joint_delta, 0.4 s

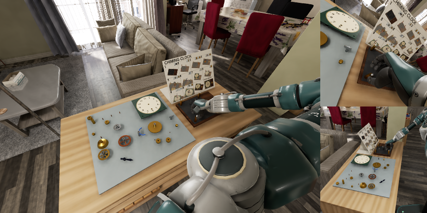R joints 62 122 -107 119 27 -21 79, 245 -543 89, 4 0 -100, 84 -55 3, 29, tips 15 25 124, 24 69 125, 6 69 125, -10 40 66, -21 39 59. Torso joints 658. Base. Head -49 47. Camera 102 -66 649, 45 -51 -73, -75 -66 0

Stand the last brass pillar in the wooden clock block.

R477421587554529398491502t500499500i500501500m500501500r500500499l501500499 B500500500 E501500
